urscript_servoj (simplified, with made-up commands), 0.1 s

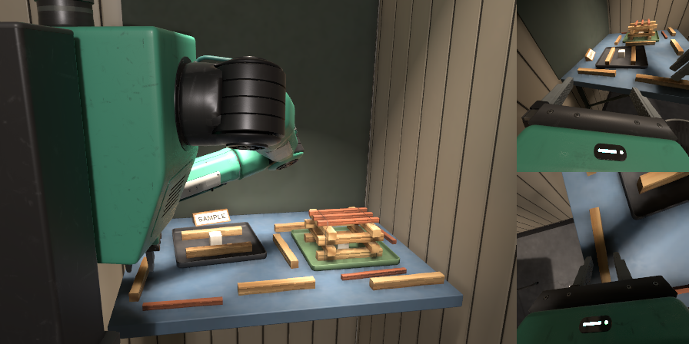R joints 72 7 -116 127 -143 91 -61, 331 35 52, 40 7 -91, 17 -99 0, 40. L joints -23 50 -4 121 111 -30 88, 446 243 112, 57 -79 -24, -81 -49 -30, 110. Torso joints 711. Base. Camera -540 -314 510, 96 8 -25, 8 -100 0
right: servoj([1.2570, 0.1258, -2.0255, 2.2104, -2.4993, 1.5857, -1.0711])
right: rq_move(163)
left: servoj([-0.3937, 0.8683, -0.0783, 2.1102, 1.9404, -0.5167, 1.5416])
left: rq_move(0)
set_torso([0.711])
set_base([0.000, 0.000, 0.0000])

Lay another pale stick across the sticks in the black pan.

right: servoj([1.2561, 0.1279, -2.0257, 2.2091, -2.5002, 1.5824, -1.0712])
set_base([0.000, 0.000, 0.0001])
